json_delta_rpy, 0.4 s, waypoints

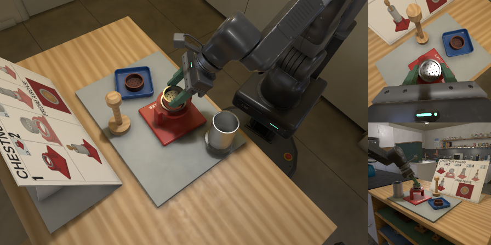R 472 -184 125, 38 -38 -84, -72 -70 -1, 56. Camera 823 81 700, -44 -28 -85, -63 78 7

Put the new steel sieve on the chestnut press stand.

{"arm": {"position": {"x": 0.6, "y": 0.6, "z": -4.0}, "rotation": {"roll": -0.1, "pitch": 0.2, "yaw": 0.6}, "grip": 0.42}}
